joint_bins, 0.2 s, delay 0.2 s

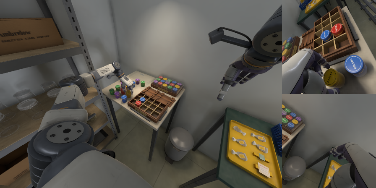R joints 117 21 -85 101 -99 93 -101, 519 -1 335, 0 0 -100, 100 0 0, 96, tips 15 -12 123, 21 106 124, 4 106 125, -13 107 122, -28 104 102. L joints 63 70 -64 59 119 -85 -89, 512 524 49, -1 0 -100, -28 96 0, 33, tips 15 -14 124, 15 -80 126, 6 -44 74, -10 -40 66, -22 -39 60. Torso joints 643. Base. Camera 115 54 544, 58 49 -65, 64 -77 0

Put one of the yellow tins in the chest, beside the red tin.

128 128 128 128 128 128 128 255 128 128 128 128 128 128 128 128 128 128 128 128 128 128 128 128 128 128 128 128 128 128 68 128 126 128 128 130 128 128 128 128 128 128 128 128 128 128 128 128 128 128
